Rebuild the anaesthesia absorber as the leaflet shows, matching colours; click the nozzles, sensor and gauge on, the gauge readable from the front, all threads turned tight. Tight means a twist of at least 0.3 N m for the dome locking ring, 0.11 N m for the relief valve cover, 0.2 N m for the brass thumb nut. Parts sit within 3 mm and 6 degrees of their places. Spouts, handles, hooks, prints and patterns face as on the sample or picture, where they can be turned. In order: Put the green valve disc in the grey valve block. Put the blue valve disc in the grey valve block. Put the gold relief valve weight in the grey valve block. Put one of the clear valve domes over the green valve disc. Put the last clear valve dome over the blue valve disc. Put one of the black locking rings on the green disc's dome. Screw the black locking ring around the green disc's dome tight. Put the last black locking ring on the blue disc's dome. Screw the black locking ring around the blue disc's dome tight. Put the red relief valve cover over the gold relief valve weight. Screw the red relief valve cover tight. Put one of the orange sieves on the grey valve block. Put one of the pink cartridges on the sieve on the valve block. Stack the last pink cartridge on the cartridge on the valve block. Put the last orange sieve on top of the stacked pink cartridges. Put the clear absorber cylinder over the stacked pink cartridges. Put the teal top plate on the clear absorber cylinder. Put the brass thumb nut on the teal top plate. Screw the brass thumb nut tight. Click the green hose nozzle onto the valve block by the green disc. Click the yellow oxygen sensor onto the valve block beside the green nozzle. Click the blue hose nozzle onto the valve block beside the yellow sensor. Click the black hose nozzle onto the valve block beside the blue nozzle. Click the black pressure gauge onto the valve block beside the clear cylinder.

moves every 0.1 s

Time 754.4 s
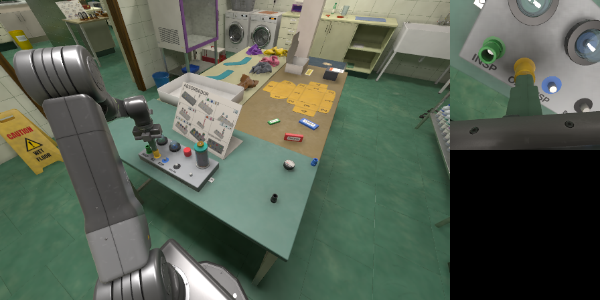C545 R414650406500600500599500514000e425533334 E448545

R500507499
R500509499
R500511498
R500515498
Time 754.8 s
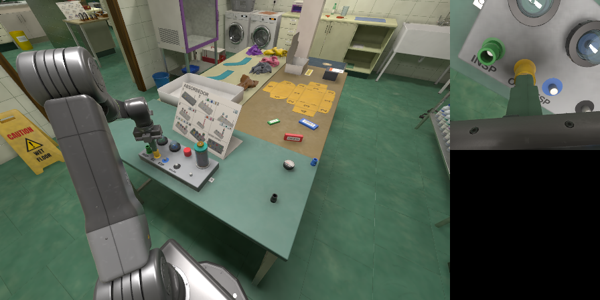C544 R414651407500600501599500514000e425534336 E448545

R500518498
hold
R500518498
R500518498499500500500
hold
R500517498
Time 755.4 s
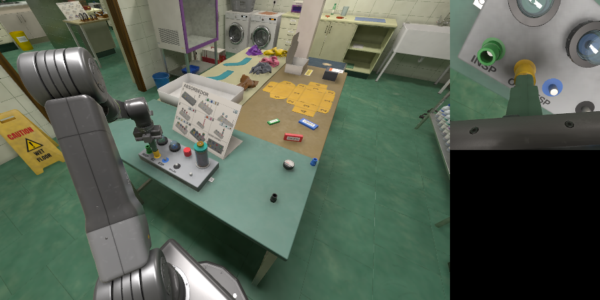C544 R413651407500600501599500514000e424534336 E448545

R500512498
R500506498
R500500498
R500495498500500500537
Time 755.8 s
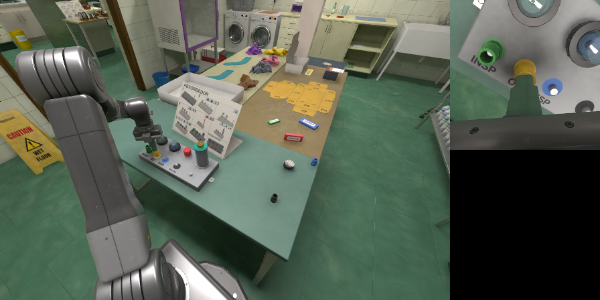C545 R414651406500600500599500514000e425533335 E448545

R500494498
hold
R501498499
hold
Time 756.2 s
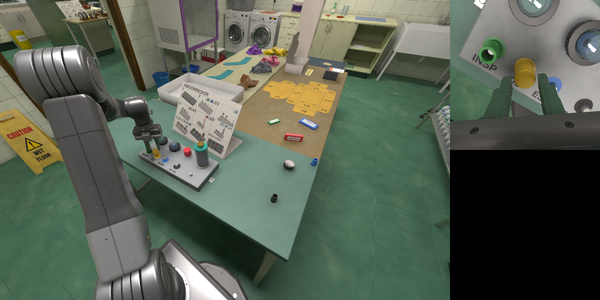C545 R414650406500600500599500514037e425533334 E448545

hold
hold
hold
R500506499
R500513499
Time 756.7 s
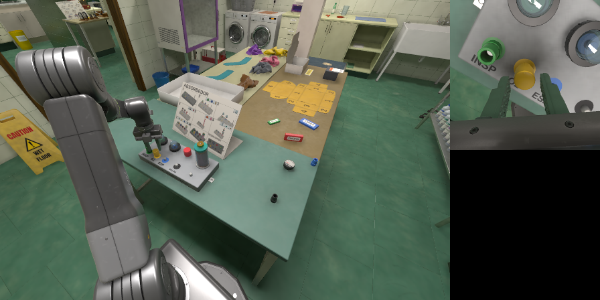C545 R414652406500600500599500514037e425533335 E448545

R500516498
R500514498
R500508498
R500503499
